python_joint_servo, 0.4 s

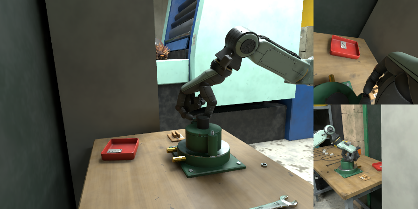R joints -10 20 94 -25 -86 50, 694 33 916, 7 8 -99, 73 -68 0, 2, tips 22 40 128, 25 68 131, 8 54 75, -13 52 67. Torso joints 693. Camera 896 643 1110, -14 -97 -21, -99 15 -5
arm.servo_j([-0.170, 0.353, 1.636, -0.441, -1.503, 0.871])
arm.gripper.move(0.002)
arm.move_thumb(0.022, 0.040, 0.128)
arm.move_index(0.025, 0.068, 0.131)
arm.move_middle(0.008, 0.054, 0.075)
arm.move_ring(-0.013, 0.052, 0.067)
torso.move(0.693)

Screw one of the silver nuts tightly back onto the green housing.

arm.servo_j([-0.026, 0.314, 1.694, -0.041, -1.356, 0.237])
arm.gripper.move(0.011)
arm.move_thumb(0.022, 0.034, 0.128)
arm.move_index(0.025, 0.074, 0.131)
arm.move_middle(0.008, 0.054, 0.076)
